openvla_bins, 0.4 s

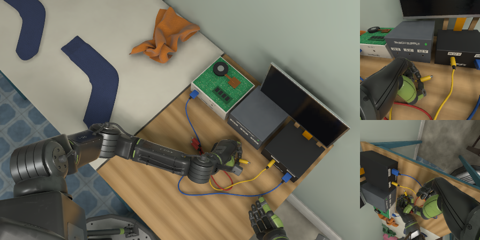R 238 238 1186, -35 -81 47, 21 42 88, 26, tips 15 26 124, 21 67 125, 4 67 126, -12 68 122, -28 70 109. L 194 132 1339, 49 44 75, -26 90 -35, 3, tips 18 -33 106, 19 -57 108, 6 -44 67, -10 -42 59, -22 -40 54. Base. Camera 1294, 0 -36 -93

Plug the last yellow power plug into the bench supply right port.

128 128 128 128 128 128 69 128 128 128 128 128 128 128 128 128 128 128 128 128 128 128 128 128 128 128 128 128 48 128 133 128 127 120 127 128 128 134 128 130 132 128 128 130 128 128 128
